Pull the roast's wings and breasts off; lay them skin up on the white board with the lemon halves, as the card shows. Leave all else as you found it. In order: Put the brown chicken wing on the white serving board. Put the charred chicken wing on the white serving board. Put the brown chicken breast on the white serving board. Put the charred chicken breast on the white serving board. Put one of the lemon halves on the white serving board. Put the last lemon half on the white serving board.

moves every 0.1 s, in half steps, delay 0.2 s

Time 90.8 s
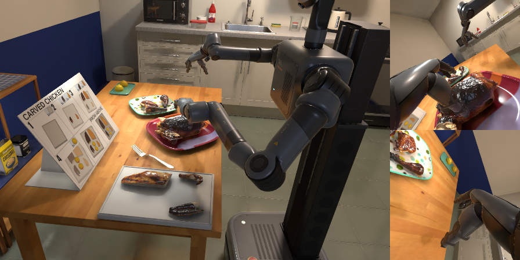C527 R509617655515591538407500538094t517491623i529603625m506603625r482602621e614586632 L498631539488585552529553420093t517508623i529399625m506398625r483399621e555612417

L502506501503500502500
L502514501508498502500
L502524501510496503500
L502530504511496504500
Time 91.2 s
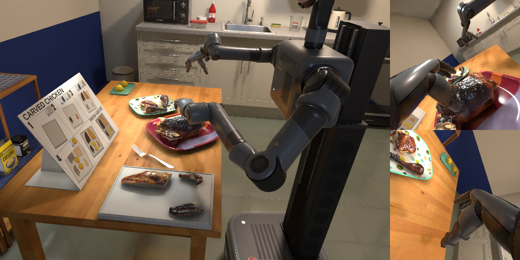C527 R509617655515591538407500538094t517491623i529603625m506603625r482602621e614586632 L498633539487582555529556423093t517508623i529399625m506398625r483399621e556614417

L502530504510496503500
L501526503
L498518503
L498510503502500501500
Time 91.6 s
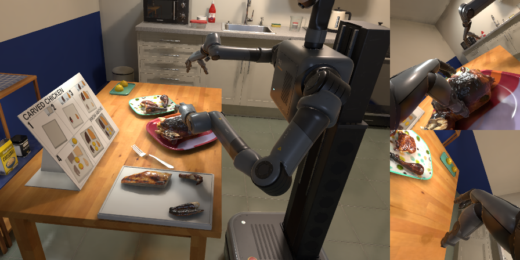C527 R509617655515591538407500538094t517491623i529603625m506603625r482602621e614586632 L498639540484579559530561426093t517508623i529399625m506398625r483399621e561618418

hold
hold
hold
Lt500494500i500505500m500505500r501507500
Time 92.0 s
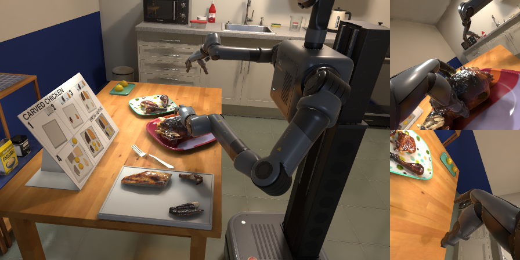C527 R509617655515591538407500538094t517491623i529603625m506603625r482602621e614586632 L498640540484579559530561427092t517508623i529399625m506398625r483399621e560618419

Lt500488500i499511500m500511500r501512500
Lt500488500i499511500m500512500r501513500
Lt500490500i499510500m500511500r501506500
Lt500496501i500499500m500499500r500501500
Lt500493501i500499500r500502500
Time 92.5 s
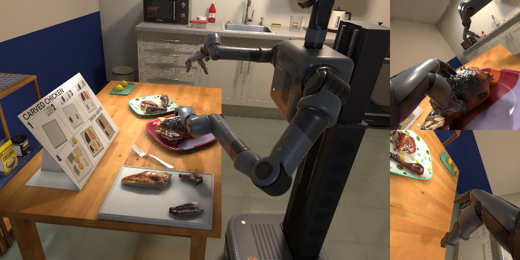C527 R509617655515591538407500538094t517491623i529603625m506603625r482602621e614586632 L498640540484579559530561427071t517499623i527410625m506411625r484410621e561618419

Lt501487500i500504500m500501500
L502500501i500507500m500504500
Lt500487500
L500500500500500500500t500486500i500507500r500503500
Lt501484500i500508500m500503499
